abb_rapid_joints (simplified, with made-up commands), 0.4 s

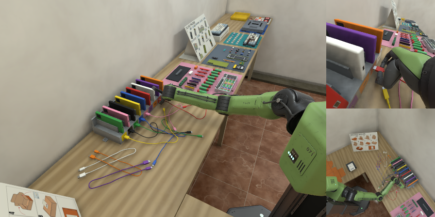R joints 24 50 71 -89 110, 479 -667 20, 34 -26 -90, -51 -86 5, 4, tips 19 33 106, 19 59 108, 7 45 63, -10 44 56. Torso joints 596. Base. Camera 547 351 789, -5 -78 -63, -100 9 -2
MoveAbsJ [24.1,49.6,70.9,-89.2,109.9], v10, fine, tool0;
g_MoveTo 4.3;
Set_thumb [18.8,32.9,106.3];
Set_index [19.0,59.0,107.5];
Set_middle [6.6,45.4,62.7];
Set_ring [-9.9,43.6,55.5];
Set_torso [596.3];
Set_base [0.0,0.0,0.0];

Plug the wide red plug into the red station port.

MoveAbsJ [24.9,49.4,69.7,-88.3,109.5], v20, fine, tool0;
g_MoveTo 0.0;
Set_thumb [20.6,45.9,99.7];
Set_index [21.3,46.6,100.0];
Set_ring [-9.9,43.7,55.5];
